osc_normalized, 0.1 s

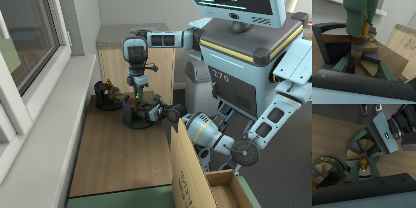R 470 -216 129, -1 0 -100, 0 100 0, 27. L 449 -228 46, 35 -90 -27, -93 -36 0, 72. Base. Camera 848 505 639, -46 -69 -56, -83 55 0

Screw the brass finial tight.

[0.000, 0.000, 0.000, -0.003, 0.000, -0.321, 1.00, 0.000, 0.000, 0.000, 0.000, 0.000, 0.000, -0.14, 0.000, 0.000, 0.000]
